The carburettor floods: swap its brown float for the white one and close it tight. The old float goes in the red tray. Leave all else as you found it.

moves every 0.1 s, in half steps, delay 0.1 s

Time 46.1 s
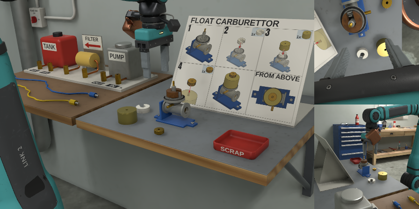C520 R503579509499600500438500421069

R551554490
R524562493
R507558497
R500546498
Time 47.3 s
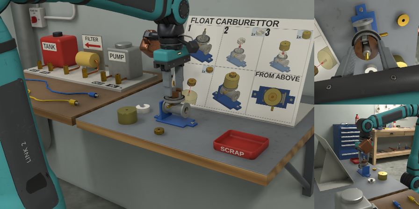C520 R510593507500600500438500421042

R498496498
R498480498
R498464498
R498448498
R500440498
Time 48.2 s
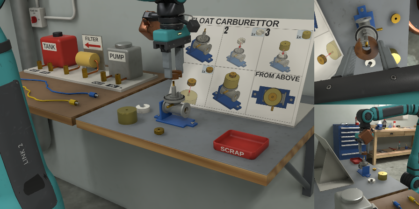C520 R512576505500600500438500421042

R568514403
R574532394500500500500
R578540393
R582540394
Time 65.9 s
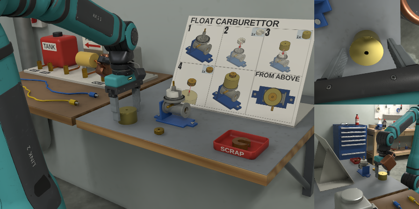C520 R475610512500600500438500421062

hold
hold
R498494498
R498472498
R500442500
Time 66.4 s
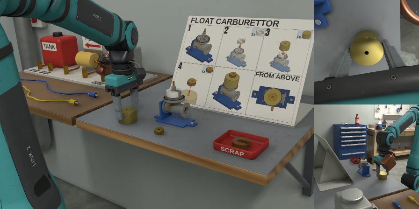C520 R475609512500600500438500421057

R500406500
R500380498
R500362498
R511360496
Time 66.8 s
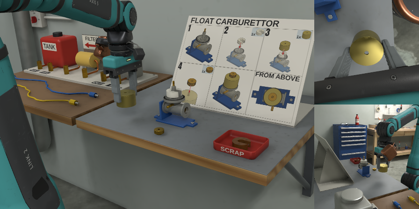C520 R475590512500600500438500421057

R547388491
R589424485
R622462481
R634484480
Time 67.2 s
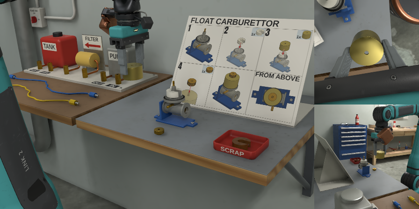C520 R487574511499600501438500421057

R628498481
R614506482
R580524485
R551542490
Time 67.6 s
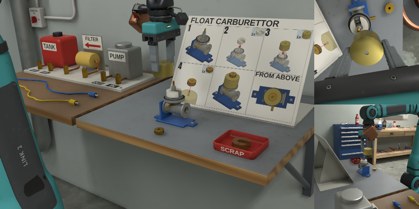C520 R507575508499600500438500421057

R524548494
R509544498
R500528498
hold
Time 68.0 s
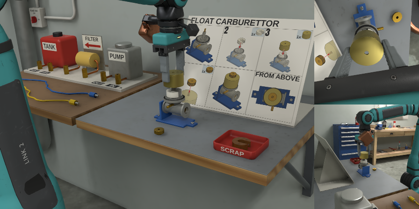C520 R510583507500600500438500421057

hold
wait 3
R500500500
R500504500
R500508498
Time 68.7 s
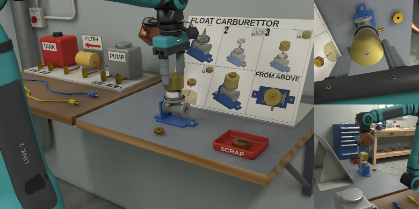C520 R510584507500600500438500421057

R498510498
R498512498
R498512500
R498512500
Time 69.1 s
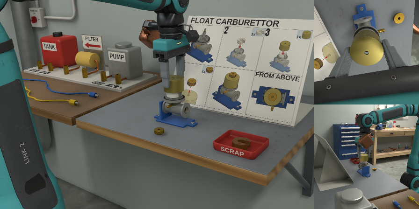C520 R510586507500600500438500421057

R498512498
R498512498
R498512498
R500512498
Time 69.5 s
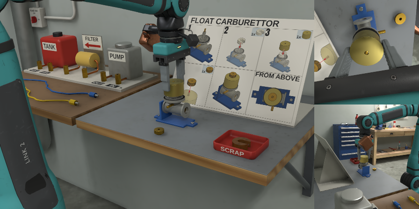C520 R510589507500600500438500421057

R500512498
R500510498
R498508500
R498504500
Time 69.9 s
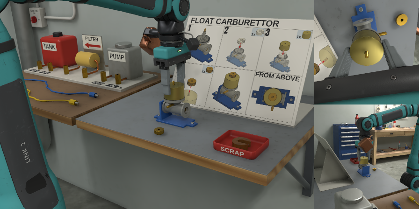C520 R510591507500600500438500421057

hold
R498498500
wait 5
R498498498500500500513
hold
hold
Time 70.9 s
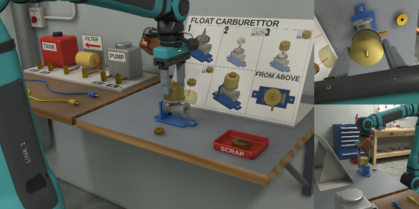C520 R510591507500600500438500421070

hold
R500486498
R500466498
R495444493500492500500
R489432482500476500500
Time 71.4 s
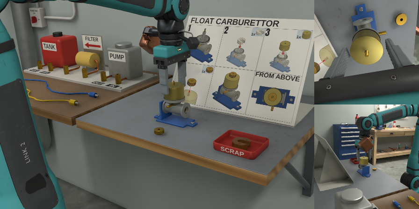C520 R510588507500600500438500421070

R476440458500454500500
R461462429500432500500
R449492408500418500500
R446522404500412500500
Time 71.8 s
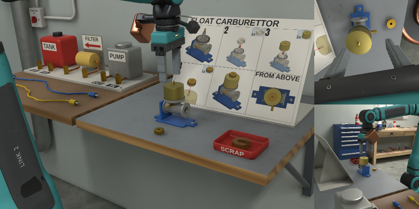C520 R505579499500600500464500407070

R456552422500412500500
R471578449498416500500
R486588477498424502500
R496586491498434502500
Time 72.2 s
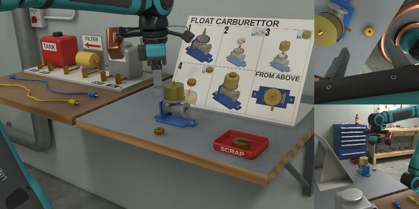C520 R498588487500600501516500401070

R498574498500446500500
R498560498500456500500
R498540498500470500500
R498520498500484500500
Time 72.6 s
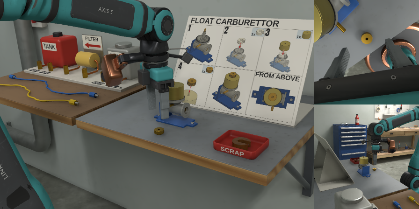C520 R498601487500600500547500412070

hold
hold
hold
hold
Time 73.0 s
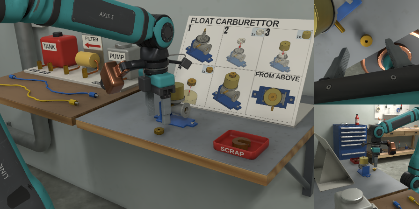C520 R498603486500600500551500414070

R498514500500500500472
R498530500
R498542500
R498542500
R498536500
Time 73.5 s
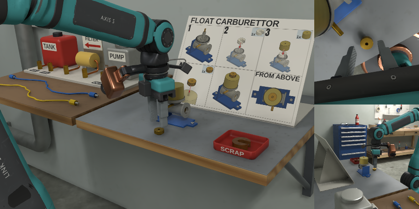C520 R498608487500600500551500414042

R498526500
R500514498
hold
R498500498
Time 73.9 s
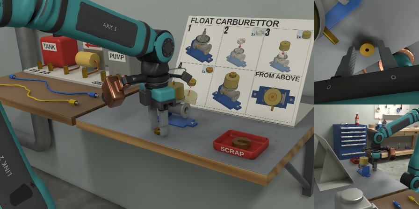C520 R498613487500600500551500414042

hold
hold
R500498500500500500478
hold
hold
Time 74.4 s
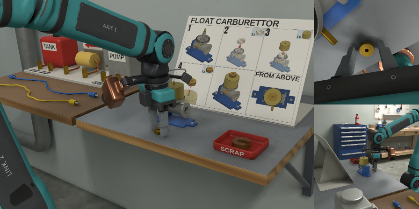C520 R498613487500600500551500414024

R498498498
R498484498
R498460498500502500500
R498430500500506500500
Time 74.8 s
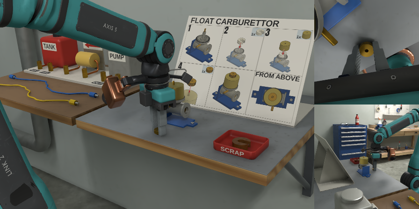C520 R498612487500600500551500414024

R498402500500510500500
R500382500500512500500
R502368500500512498500
R509374516500512498500
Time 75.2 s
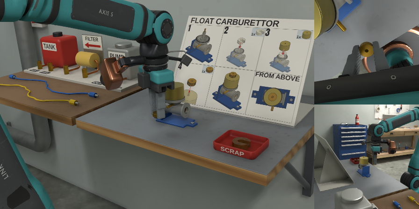C520 R498595487500600500546500411024

R522392541500512500500
R536426566500512500500
R545462580500510500500
R543486580500508500500
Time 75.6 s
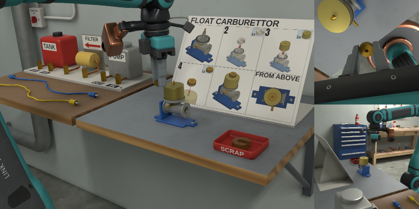C520 R502578494500600500539500408024

R539498571500508500500
R528506553
R518516534500506500500
R509518518
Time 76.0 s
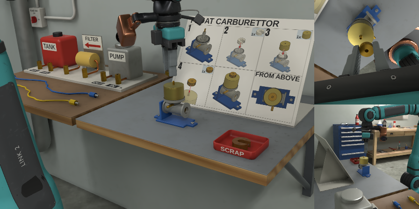C520 R509578506500600499535499406024

R505512507
hold
hold
hold
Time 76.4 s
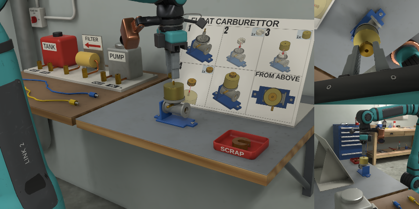C520 R510580507500600499534500406024

R498498498
R498500498
R498502498
R498506498
R498508498
R498510498
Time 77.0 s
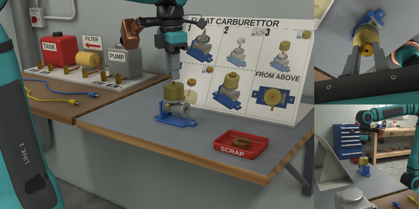C520 R510581507500600499534500406024

R498512498
R500512500
R500512500
R500510500
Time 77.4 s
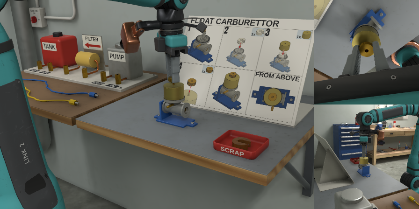C520 R510584507500600499534500406024

R498508498
R498498498
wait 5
R498498500500546498500
R498498500500592498500
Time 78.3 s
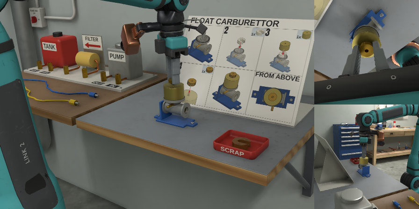C520 R510584507500600499533500406024

R498498500500630498500
R498498500502636500500
R498498500502638500500
R498498500500638500500
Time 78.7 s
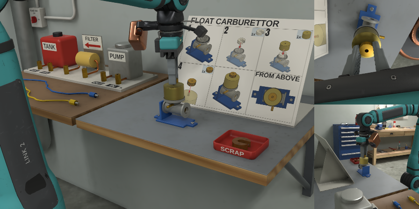C520 R510584507500600499462499408024

R498498500500638498500
R498498500500634498500
R498498500500608498500
R498498500500576498500
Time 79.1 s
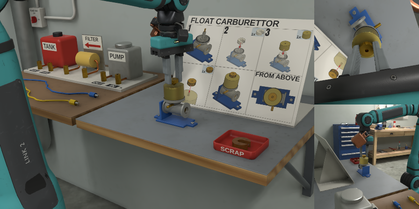C520 R510584507499600499406499465024

R498498500500554498500
R500498500500546498500
R500498500500544500500
R500498500500548500500
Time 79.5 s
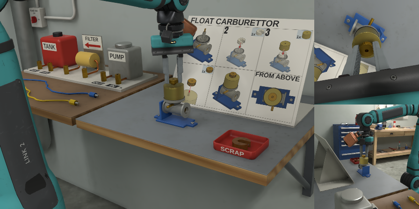C520 R510584507500600499400500500024

R500498500500572498500
R500498500500604498500
R500498500500626498500
R500498500500636498500
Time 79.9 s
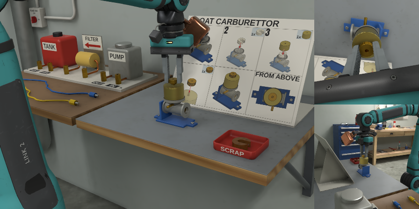C520 R510584507499600499411500546024

R500498500500638498500
R500498500500638498500
R500498500498638498500
R500498500498634500500
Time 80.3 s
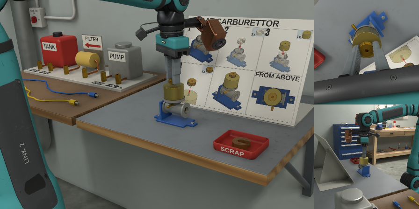C520 R510584507499600500485500599024

R500498500498610500500
R500498500500580500500
R500498500500556500500
R500498498500546500500
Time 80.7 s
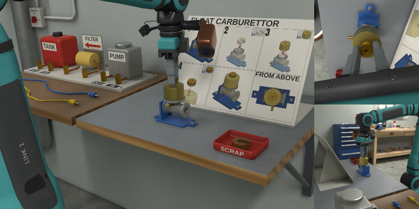C520 R510584507500600500537500593024

R500498498500544500500
R500498498500546500500
R500498498500570500500
R500498498500600500500
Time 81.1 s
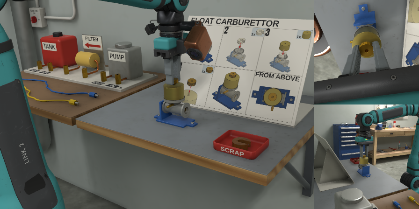C520 R510584507500600500566500575024

R500498498498626500500
R500498498498634500500
R500498498500638500500
R500498498500634500500
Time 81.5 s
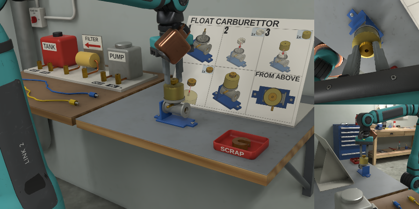C520 R510584507500600500598500518024

R498498498500600500500
R498498498500554500500
R498498498500518500500
hold
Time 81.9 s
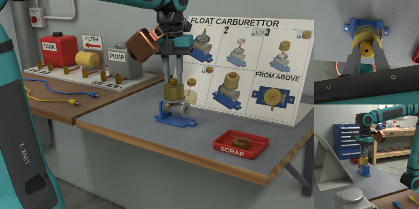C520 R510584507500600500593500464024

hold
R498498498500454500510
R498498498500406500500
R498498498500370500500
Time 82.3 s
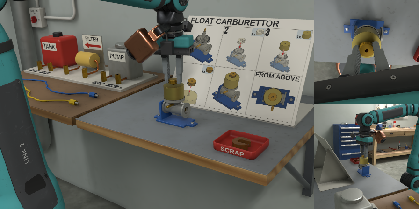C520 R510584507500600500597500476034

R500498500500362500500
R500498500500362500500
R500498500500362500500
R498498498500362500500
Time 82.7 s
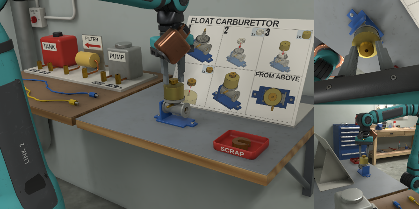C520 R510585507499600500577501563034

R498498498500362500500
R498498498500362500500
R498498498502362498500
R498498498502364498500
